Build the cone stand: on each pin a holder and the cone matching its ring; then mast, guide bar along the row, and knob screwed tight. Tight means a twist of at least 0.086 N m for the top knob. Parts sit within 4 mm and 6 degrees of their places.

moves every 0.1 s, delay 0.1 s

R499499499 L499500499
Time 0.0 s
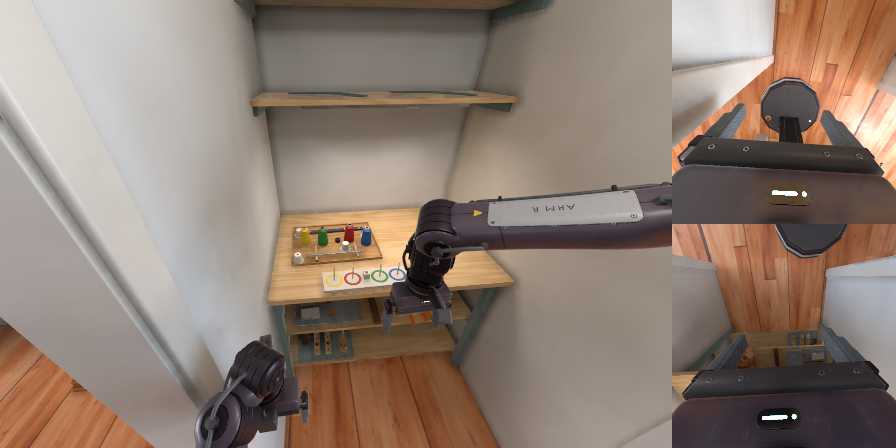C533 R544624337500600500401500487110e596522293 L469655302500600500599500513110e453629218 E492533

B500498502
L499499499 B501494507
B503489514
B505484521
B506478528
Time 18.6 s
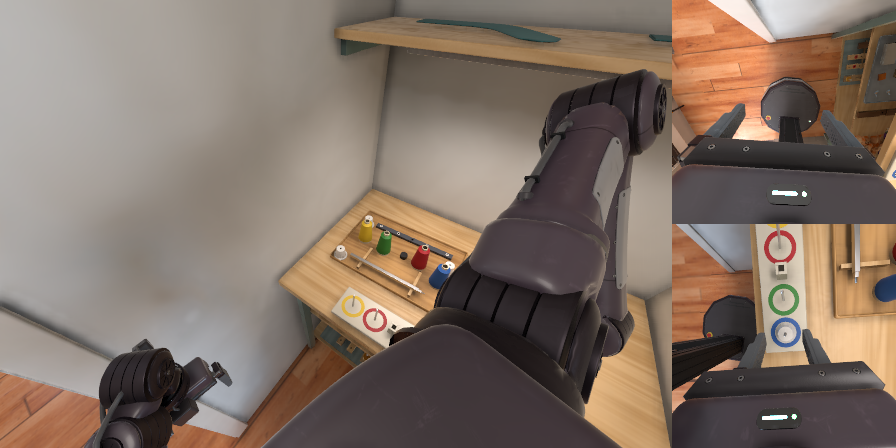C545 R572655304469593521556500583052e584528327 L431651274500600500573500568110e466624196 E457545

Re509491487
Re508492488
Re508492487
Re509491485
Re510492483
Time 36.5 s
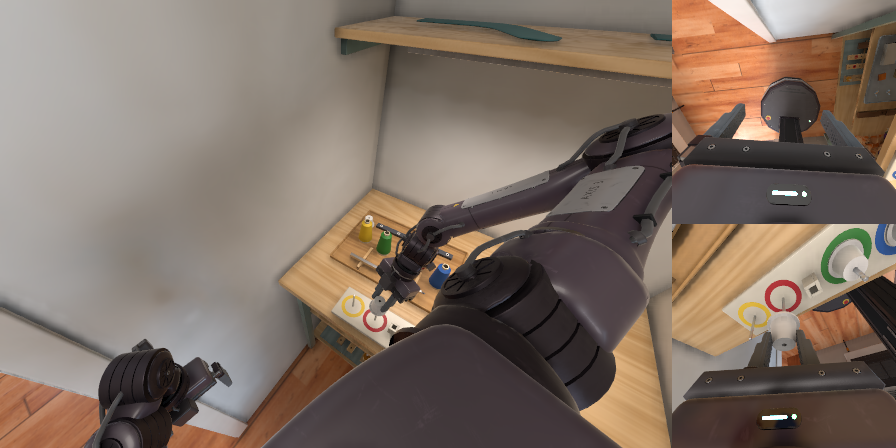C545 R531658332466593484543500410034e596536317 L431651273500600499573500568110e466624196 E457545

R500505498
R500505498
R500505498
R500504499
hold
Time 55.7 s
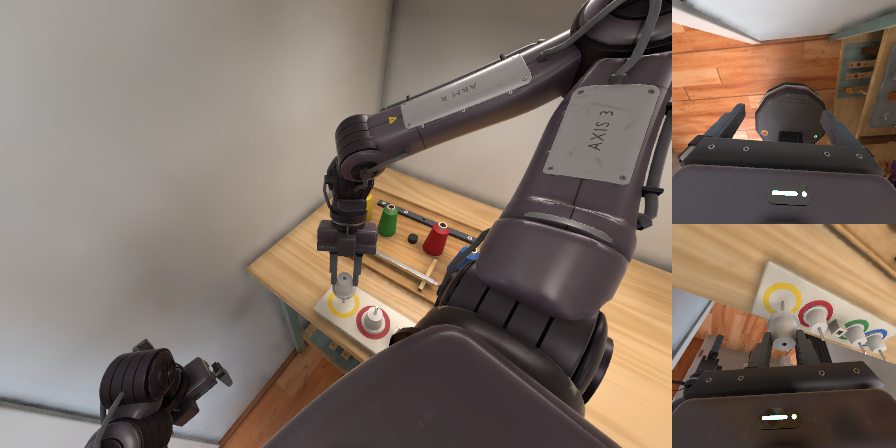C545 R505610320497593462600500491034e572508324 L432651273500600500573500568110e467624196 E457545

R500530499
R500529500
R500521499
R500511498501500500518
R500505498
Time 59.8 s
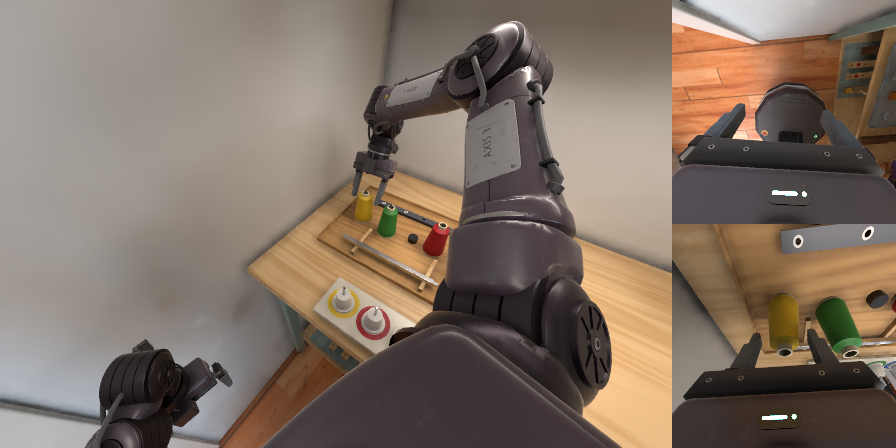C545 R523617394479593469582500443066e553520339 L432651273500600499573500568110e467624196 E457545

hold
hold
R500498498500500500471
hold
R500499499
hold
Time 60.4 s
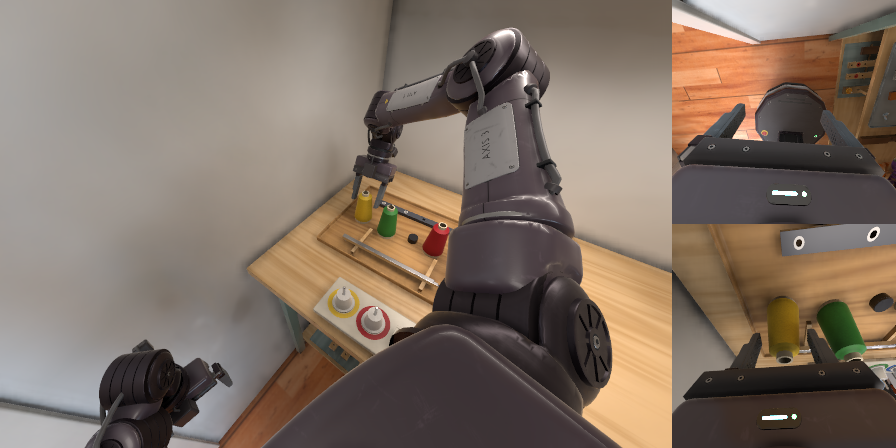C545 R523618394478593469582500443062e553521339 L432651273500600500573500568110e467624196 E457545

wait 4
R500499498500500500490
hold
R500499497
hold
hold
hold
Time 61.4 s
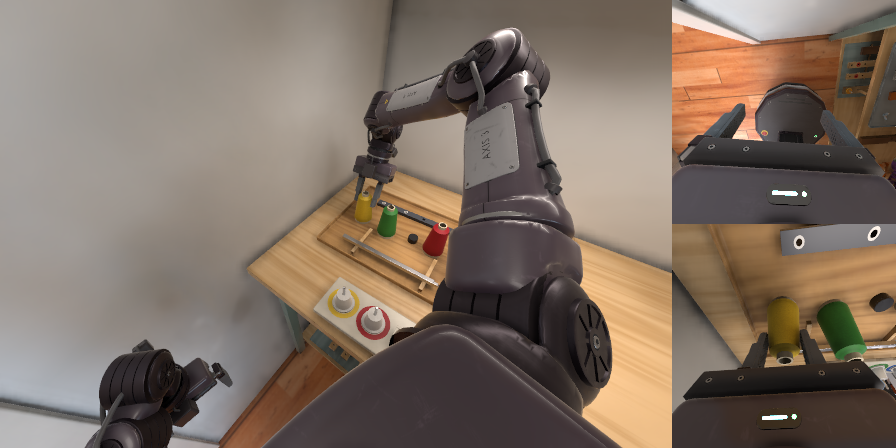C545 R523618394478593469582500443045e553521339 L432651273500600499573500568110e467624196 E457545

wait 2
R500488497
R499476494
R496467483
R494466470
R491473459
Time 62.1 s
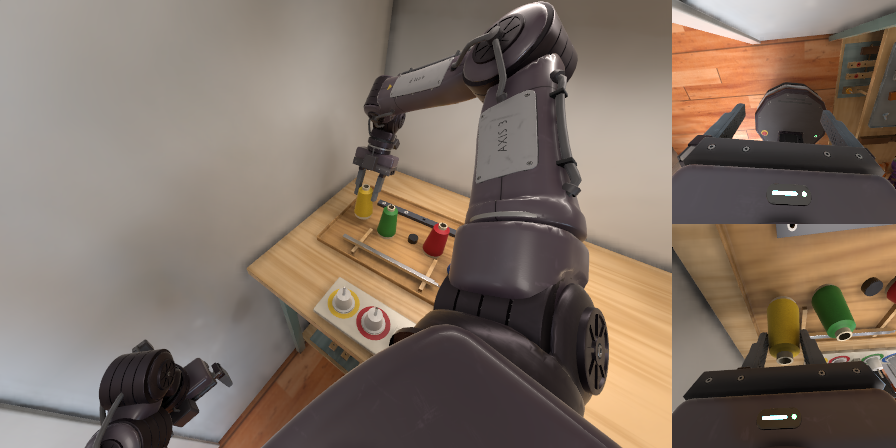C545 R522607389478593470582500442045e555515336 L432651273500600499573500568110e467624195 E457545

R489483452
R488488449
R489489449
R489490449
R488490448
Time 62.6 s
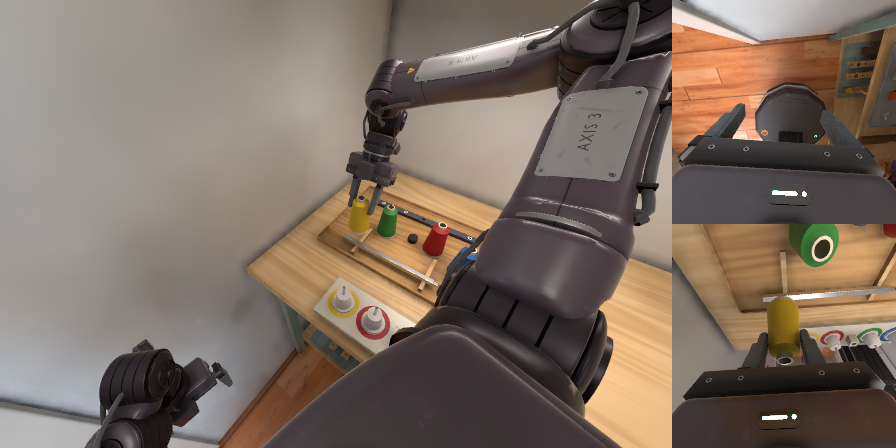C545 R516599363478593470582500442045e573509324 L432651273500600499573500568110e467624196 E457545

R488489448
R488489449
R488489450
R489490450
R489491451
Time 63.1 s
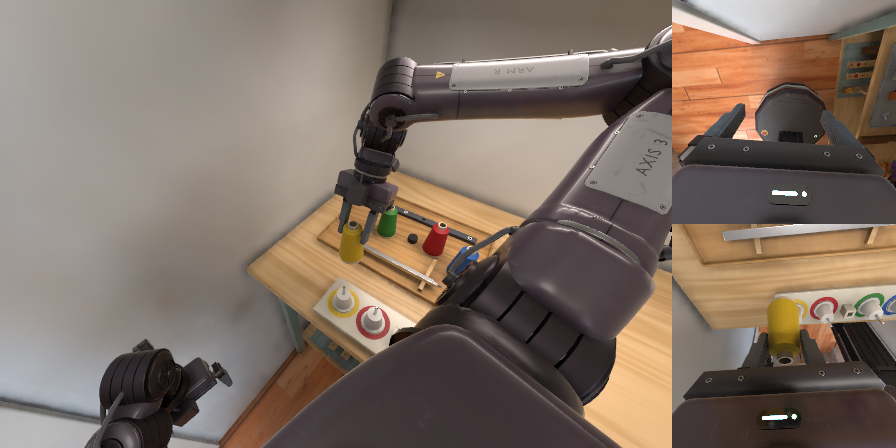C545 R509594336478593470582500442045e587514317 L431651273500600499573500568110e467624196 E457545

R490493456
R493501470
R496509484
R499508494
hold
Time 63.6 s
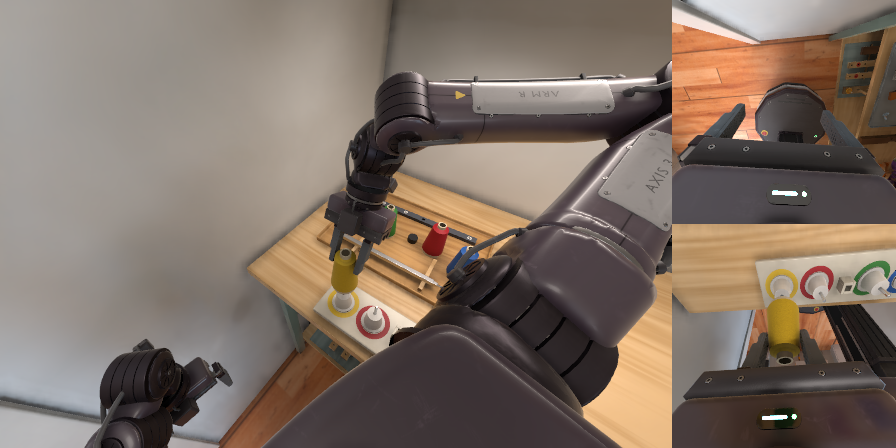C545 R505595320478593469582500442045e592521316 L432651273500600500573500568110e467624196 E457545

hold
hold
hold
hold
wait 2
R500508499
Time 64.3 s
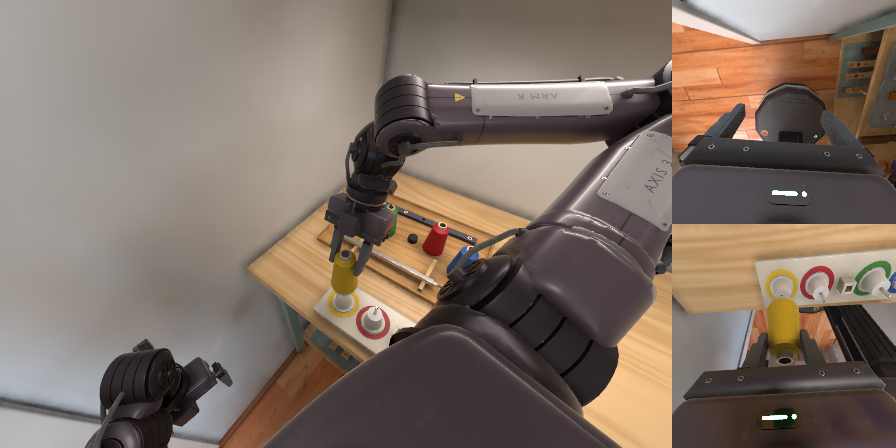C545 R505595320478593469582500442045e592521316 L432651273500600499573500568110e467624196 E457545

R500519499
R500527500
R500529500
R500527499
R500523498
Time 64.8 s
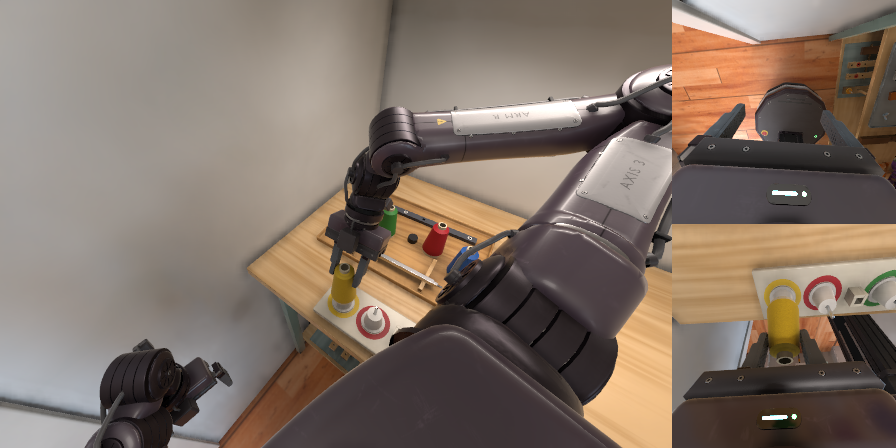C545 R505609320478593469582500442045e590526320 L432651273500600499573500568110e467624196 E457545

R500516498
R500509498500500500515
hold
R500500499
hold
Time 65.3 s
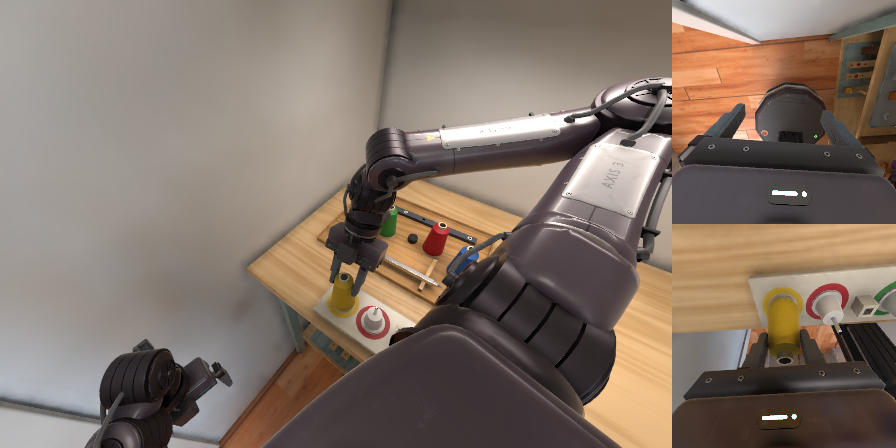C545 R505614320478593469582500442049e590528322 L432651273500600500573500568110e467624196 E457545

hold
R501499499
hold
hold
hold
R500487498
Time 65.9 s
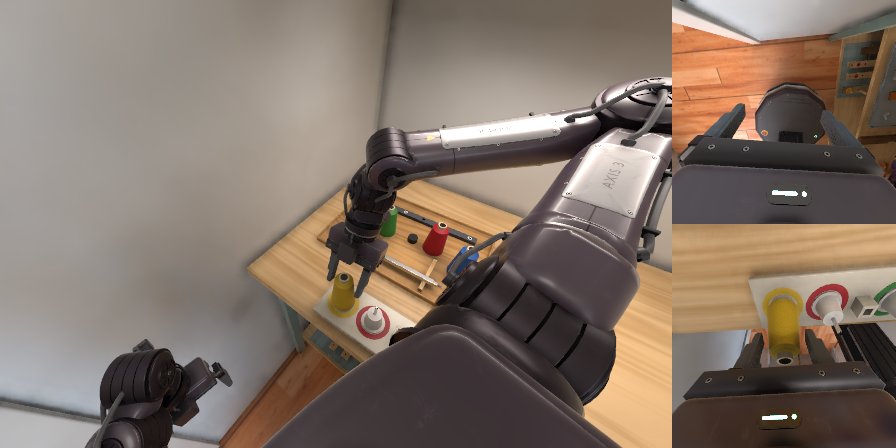C545 R505614320478593469582500442060e590528322 L432651273500600499573500568110e467624196 E457545

R500474498
R500463498e503483488
R501459498
R501465499
R500475499500500500500
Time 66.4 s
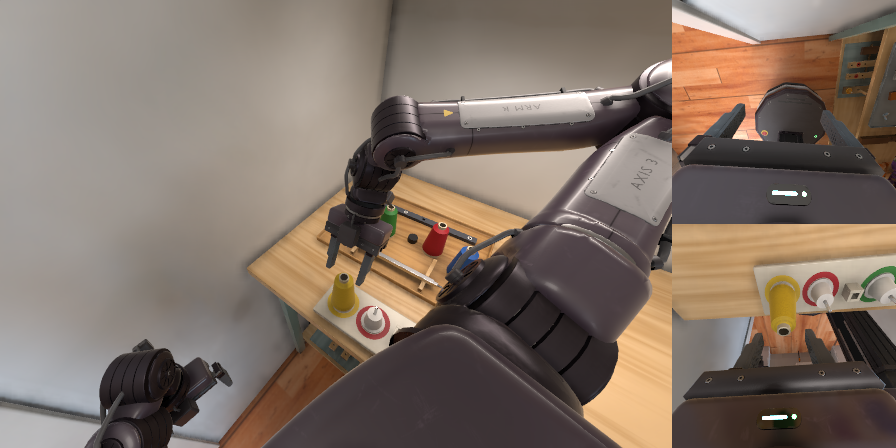C545 R505600320478593469582500442060e591522317 L432651273500600500573500568110e467624196 E457545

R500487499
hold
hold
R500500498
hold
hold
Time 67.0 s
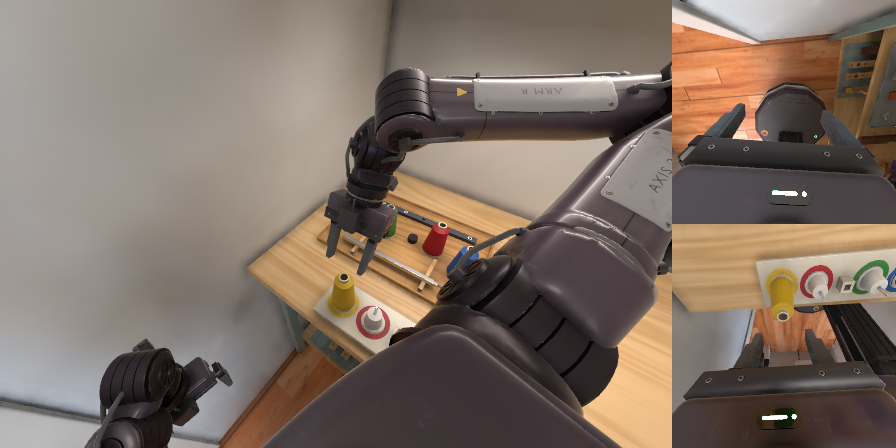C545 R505593320478593469582500442060e592520315 L432651273500600500573500568110e467624196 E457545

B497503496
B489511484
B479523467
B470533453
B465539446
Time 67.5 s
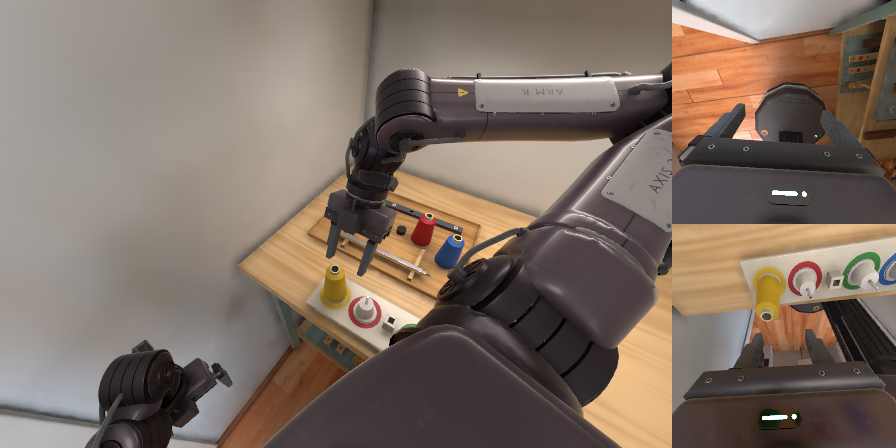C545 R505593319478593469582499442060e590520317 L432651272500600499573501568110e468624195 E457545

B464539445
B468536450
B475528460
B485517475
hold
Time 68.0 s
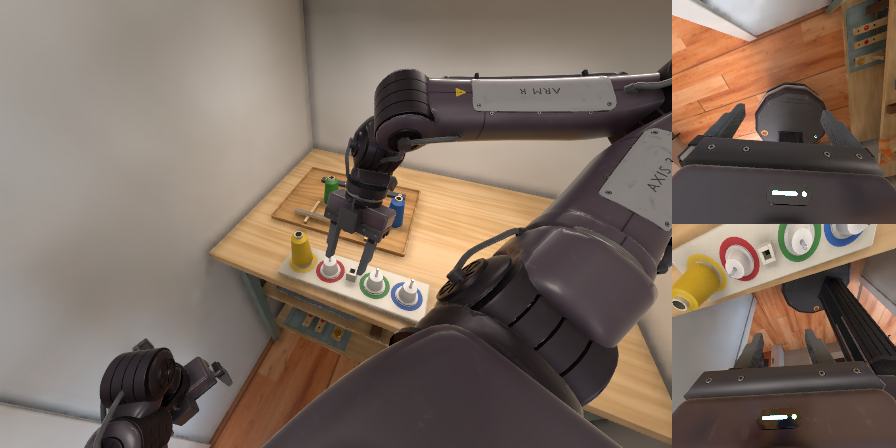C545 R505593321478593470582500442060e592520318 L431651275500600500573500568110e466625199 E457545

hold
R503502514500503498500 B500500500
R507502524501506496500
R510500531503509495500
R512501540503511494506
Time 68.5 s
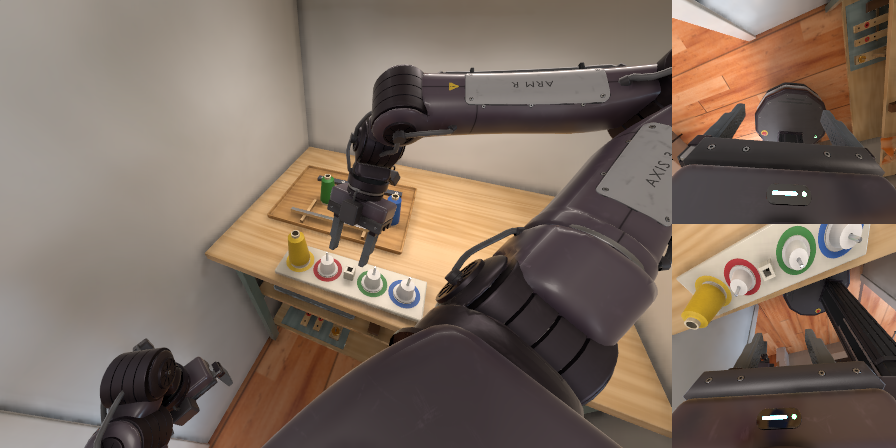C545 R507594327480594471578497437060e590518315 L432651273500600499573500568110e466624196 E457545

R513504549503512493500
R513505551503512493500
R513503550504512493500
R513502549504513494500
R513502549505513494500
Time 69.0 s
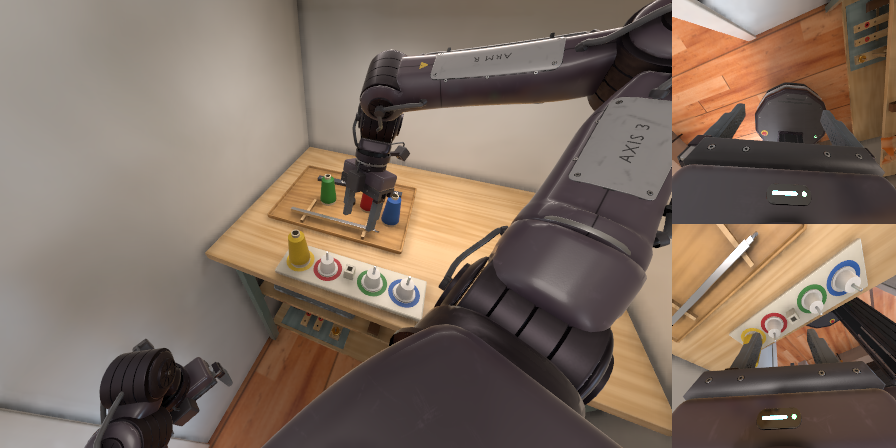C545 R514596355487597480561492421066e581510319 L432651273500600499573500568110e467624196 E457545

R514503550505513494500
R513503550505513494500
R513503550505513495500
R513503550505513495500
R514503549505513495500
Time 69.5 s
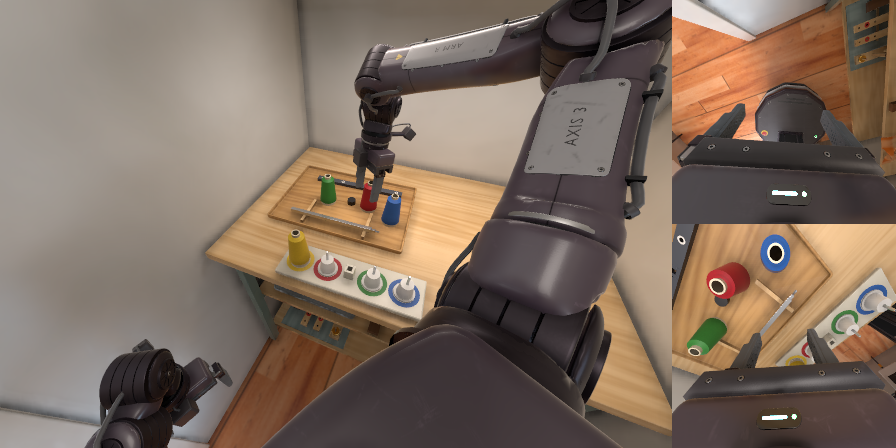C545 R522598383494599491538494408066e568507326 L432651273500600500573500568110e467624196 E457545

R513503546505513496500
R511502542505512497500
R509501533504509497500
R506500521503505498500
R503499509502503499500
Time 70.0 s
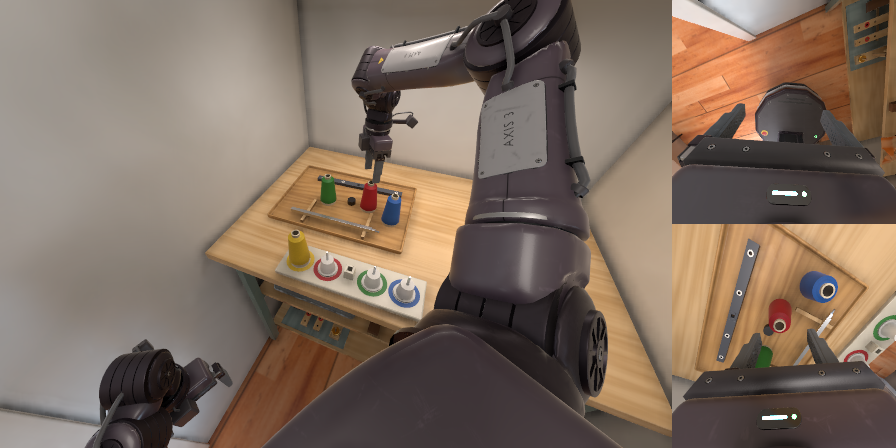C545 R528600406500600498519498402066e553511334 L432651273500600499573500568110e467624196 E457545

hold
hold
hold
hold
R500510497
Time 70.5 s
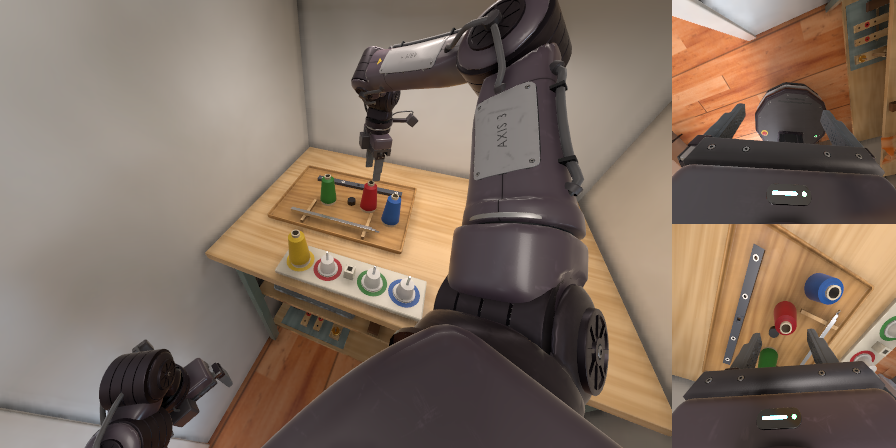C545 R528600408500600500517500401066e552512335 L432651273500600499573500568110e467624196 E457545

R500521495
R500529496
R500530497
R500526498
R500519498
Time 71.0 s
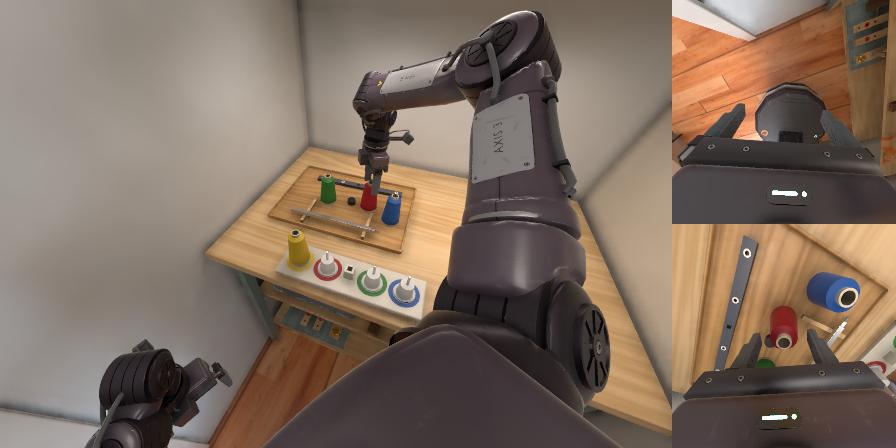C545 R528613407500600499517499401066e553517337 L432651273500600499573500568110e467624196 E457545

R500509498
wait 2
R500498498500500500471
R500499498
R500500499
hold
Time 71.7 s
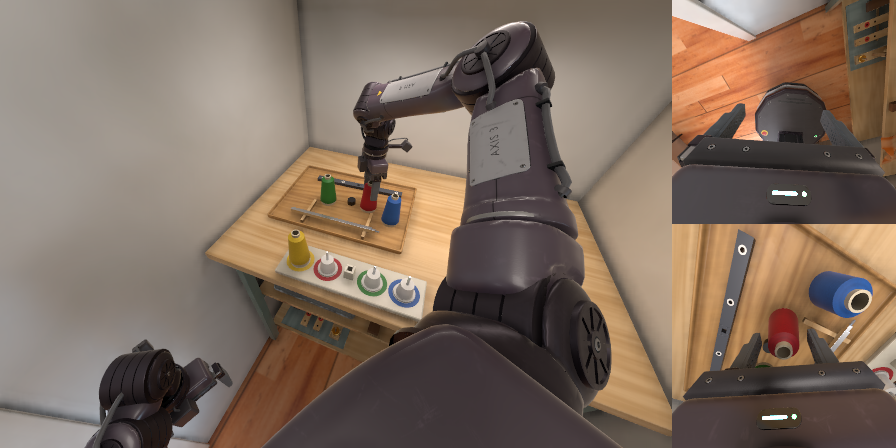C545 R528617406500600499517499401066e554519338 L432651273500600500573500568110e467624196 E457545

hold
hold
hold
hold
R500488497501500500490
R498476495
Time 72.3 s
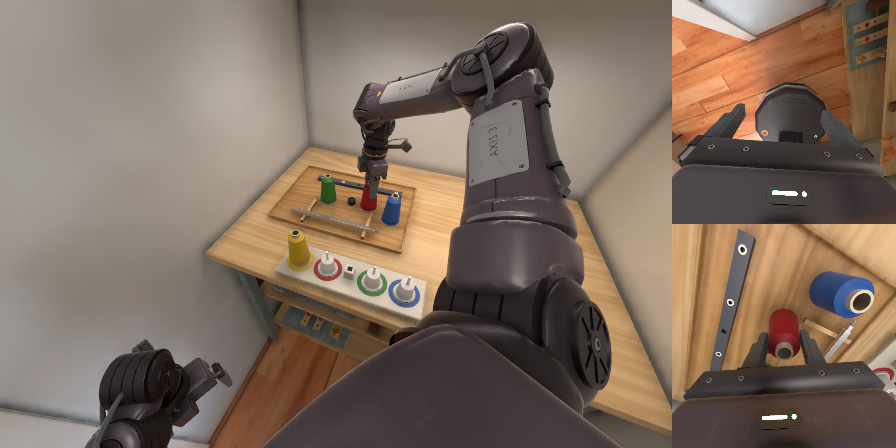C545 R528617406500600499517499401045e554519338 L432651273500600499573500568110e467624196 E457545

R493468486
R489466476
R484473466
R480482459499500500500
R478488457
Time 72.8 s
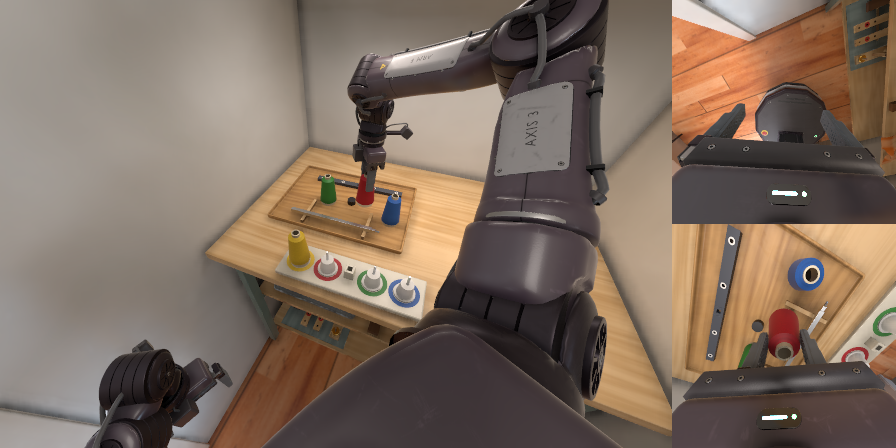C545 R522602395500600501517500401045e559511332 L432651273500600499573500568110e467624196 E457545

R478489456
R478490456
R477489456
R478489456
R478489456
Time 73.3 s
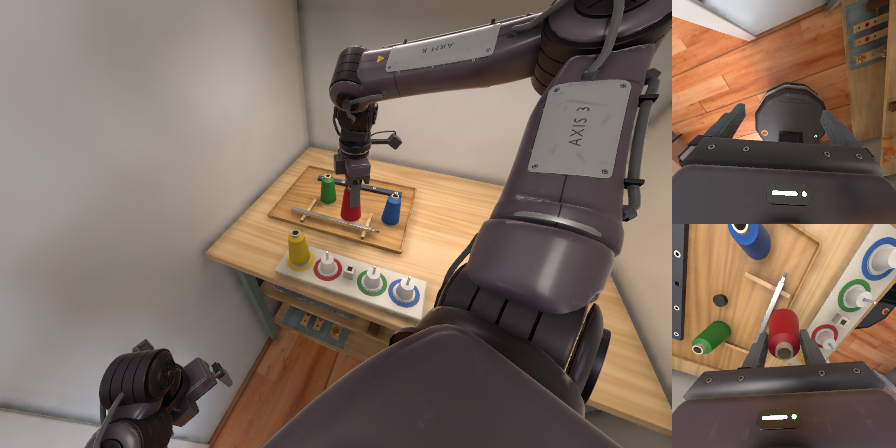C545 R510597372500600500517500401045e567507327 L432651273500600499573500568110e467624196 E457545

R478489456
R478489456
R479491458
R481494463
R487502475
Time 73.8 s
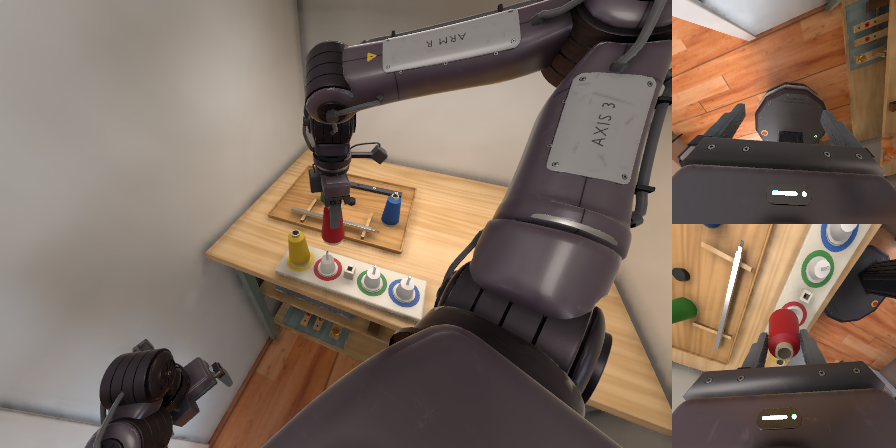C545 R498592349500600500517500401045e567504324 L432651273500600499573500568110e467624196 E457545

R494508488
R498507496
hold
R500499498
hold
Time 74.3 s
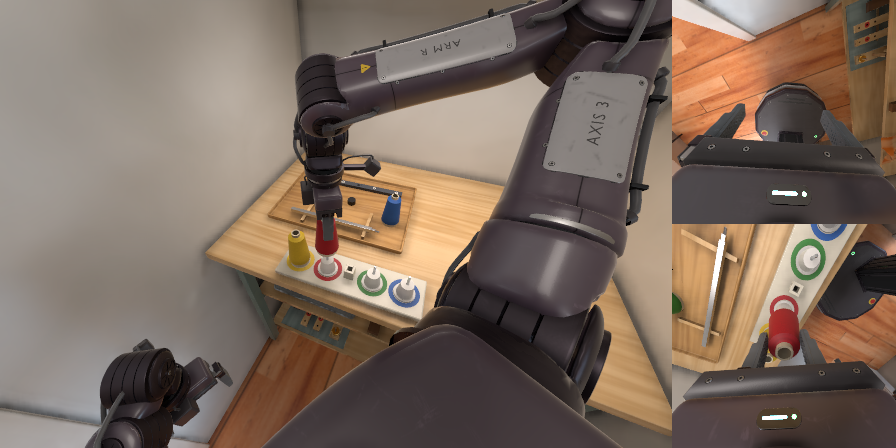C545 R495595344500600500517500401045e565504325 L432651273500600499573500568110e467624196 E457545

hold
hold
hold
hold
R500509499
R500519499
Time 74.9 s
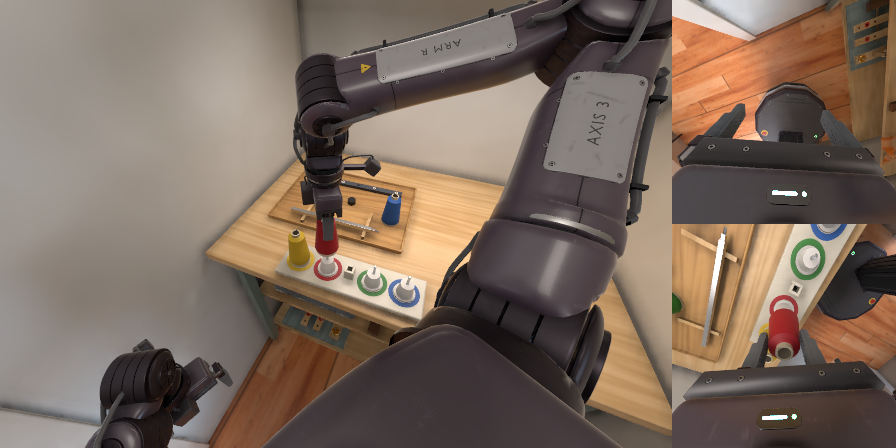C545 R495595344500600500517500401045e565504325 L432651273500600499573500568110e467624196 E457545

R500527499
R500529499
R501528498
R500524498
R500516499
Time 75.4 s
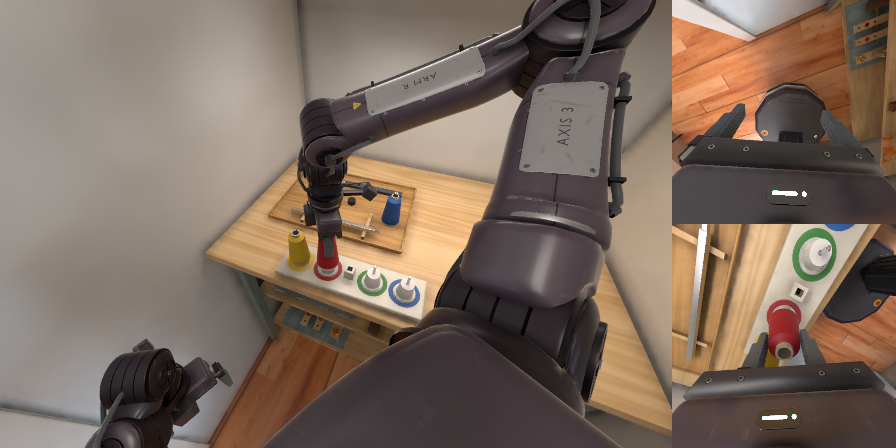C545 R495612344500600499517499401045e562509331 L432651273500600500573500568110e467624196 E457545

R500508499501500500515
R500503498
R500500499500500500500
hold
hold
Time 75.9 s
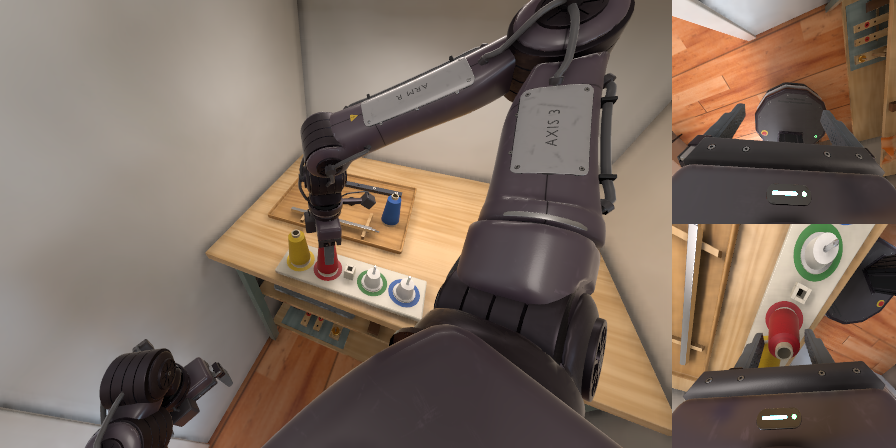C545 R495614344500600500517500401060e561510332 L432651273500600500573500568110e467624196 E457545

hold
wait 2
R500489498
R500477499
R500465503500501501500
R500461511501502502500
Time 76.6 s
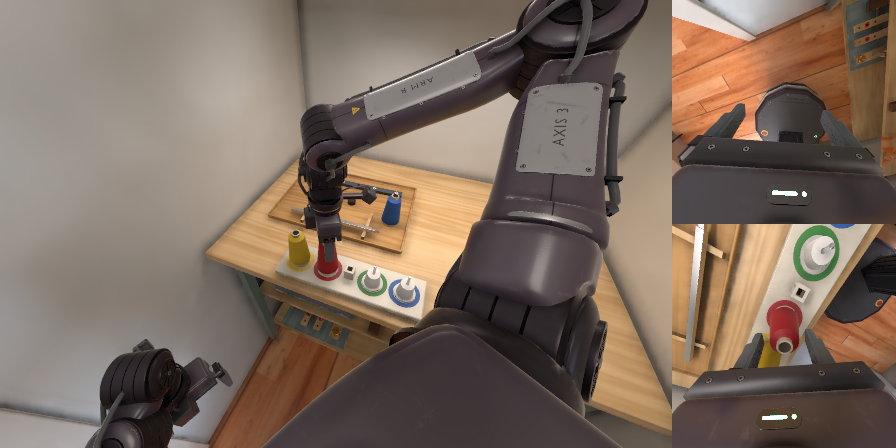C545 R496608345500600500517500401060e564507328 L432651273500600499573500568110e467624196 E457545

R499472526502506504500
R499487541502509506506
R499496548501510507500
R499500550502510507500
R499501549502511507500
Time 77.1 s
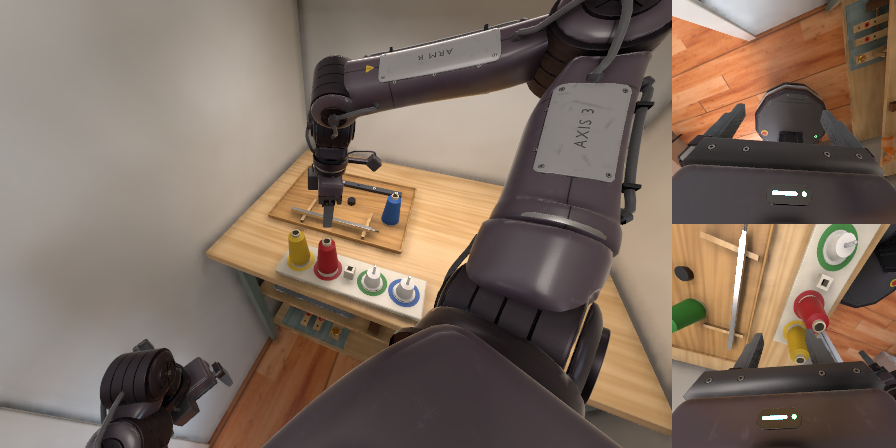C545 R495598362491600502504503400060e567508328 L432651273500600499573500568110e467624196 E457545

R499500548502511508500
R499500548502510508500
R499501549501510508500
R498500549501511508500
R498500549501510508500
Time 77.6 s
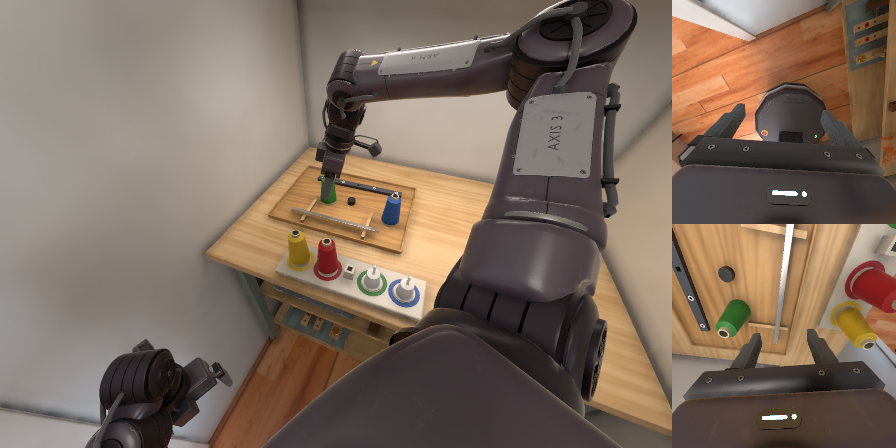C545 R495599389478597507484504401066e564513332 L432651273500600500573500568110e467624196 E457545

R498500546501509508500
R499500541500509508500
R499499530500507506500
R500499519501504504500
R500498509501502502500
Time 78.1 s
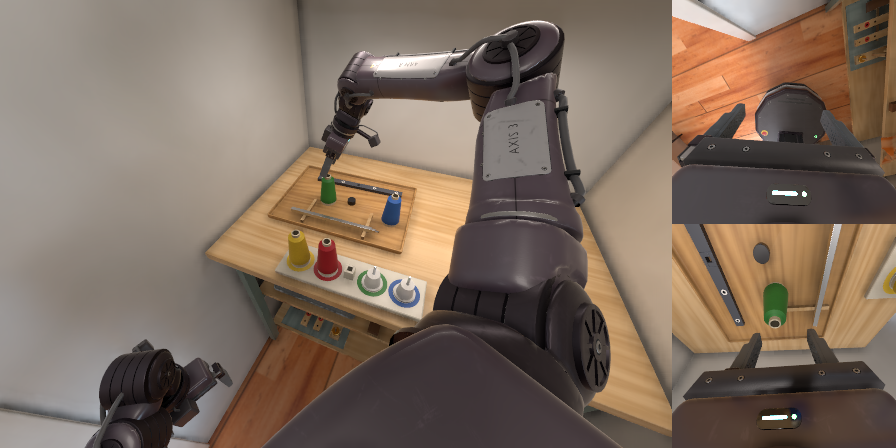C545 R494599413466593512467500406066e556519338 L432651273500600499573500568110e467624195 E457545

hold
R499498498
hold
hold
hold
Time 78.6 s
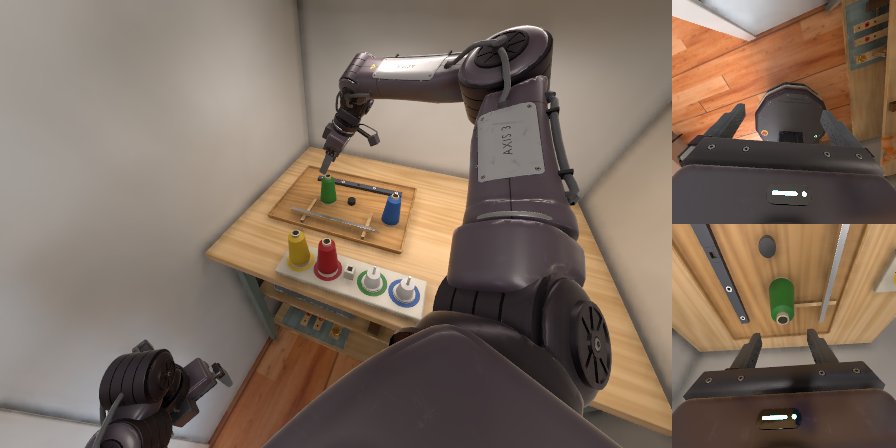C545 R494599416465593513466500406066e555520338 L432651273500600499573500568110e467624196 E457545

R500510498
R501522498
R501531499
R500532499
R500527498
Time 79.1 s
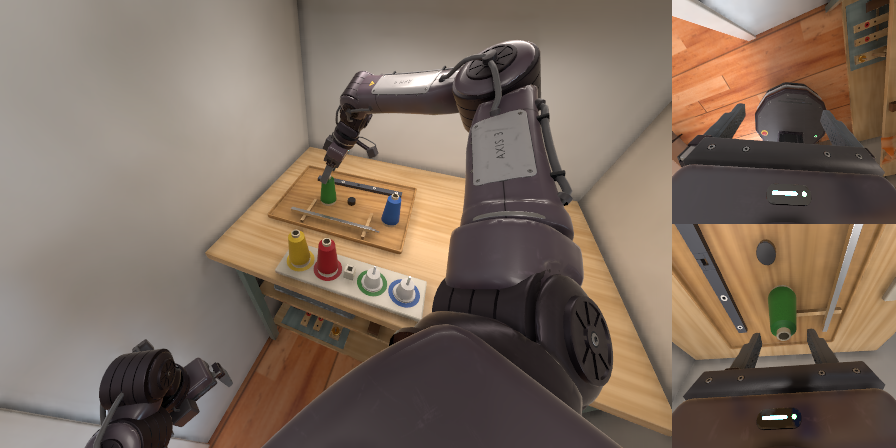C545 R494610416465593513466500406066e555523340 L432651273500600499573500568110e467624196 E457545

R500519498
R500509498
hold
hold
R501499498500500500471
hold
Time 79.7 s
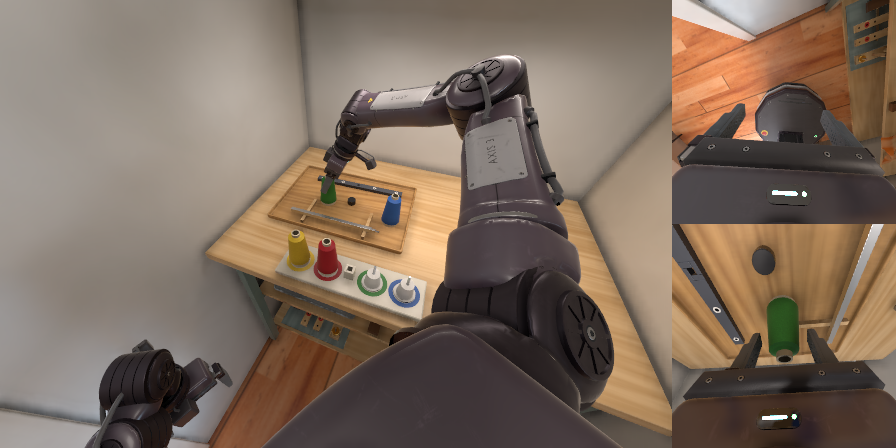C545 R494617416465593513466500406066e555527341 L432651273500600500573500568110e467624196 E457545

hold
R500499499
hold
hold
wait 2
R501488497500500500490
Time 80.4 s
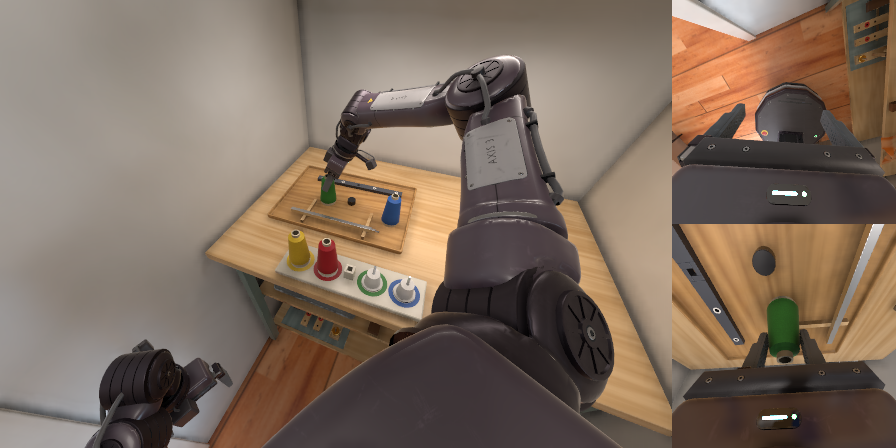C545 R494617416465593513466500406045e555527342 L432651273500600499573500568110e467624196 E457545

R502477494500498499500
R504468484501492498500
R508467472501486497500
R514474461500480496500
R517484453500476495500
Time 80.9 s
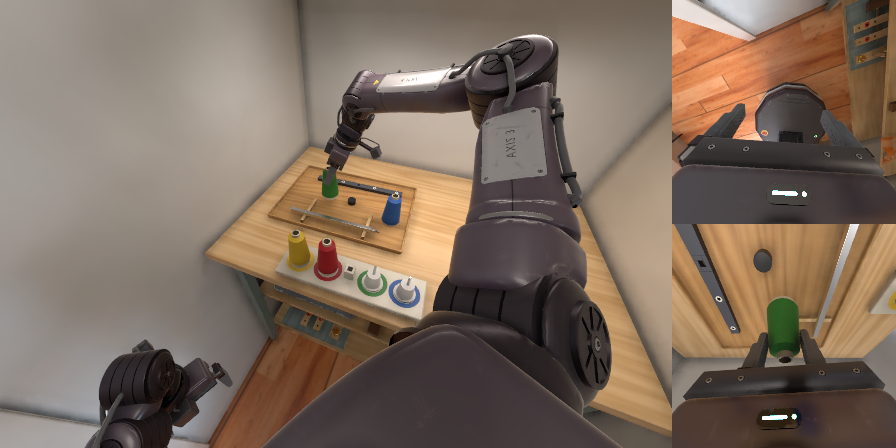C545 R496606410466594510477502403045e559521338 L432651273500600499573500568110e467624195 E457545

R517489450500474495500
R517491449499473496500
R517491449499473496500
R518491449499473497500
R518491449498473499500
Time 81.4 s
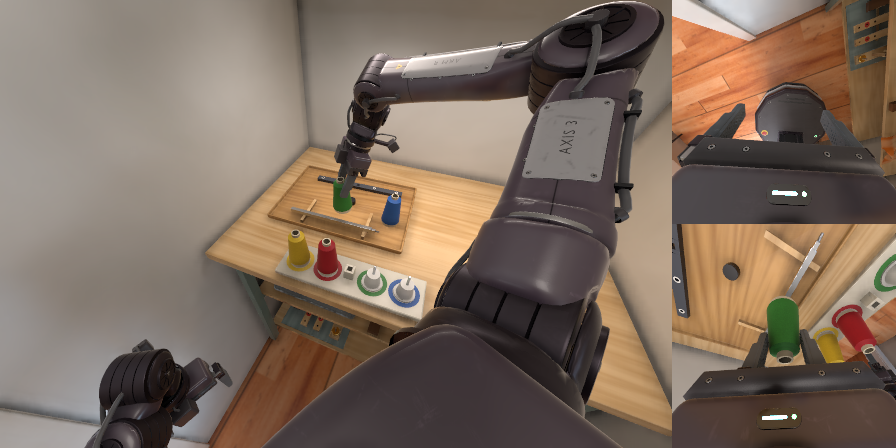C545 R505599384473596495525502403045e571513328 L432651273500600499573500568110e467624196 E457545

R518491449497472500500
R518490449497472500500
R518490449497473501500
R518490449497473502500
R518490449496473502500
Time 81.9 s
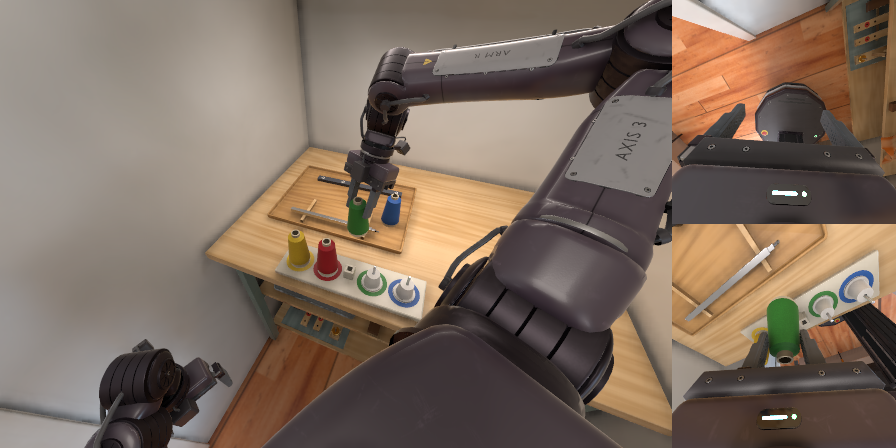C545 R515595357480596479569499428045e582509318 L432651273500600499573500568110e467624196 E457545

R517491452496475503500e508488478
R514494457496478504500
R510502470497485503500
R505509485498492501500
R502508494
